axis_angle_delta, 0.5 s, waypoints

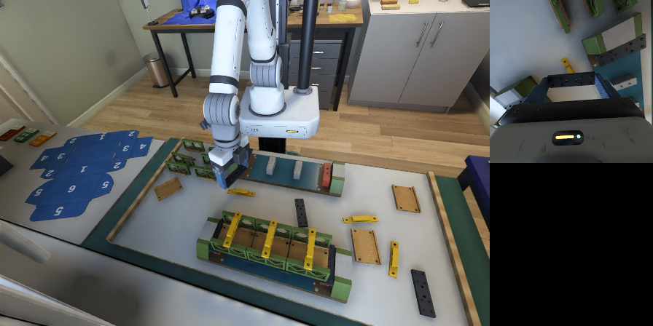R 501 -47 96, 0 -1 -100, -88 47 0, 89. Camera 926 112 599, -67 -19 -72, -18 98 -10

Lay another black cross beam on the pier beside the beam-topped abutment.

position: -8.0 8.3 0.4; rotation: 0.01 0.02 1.00 18.0; gripper: 8.1
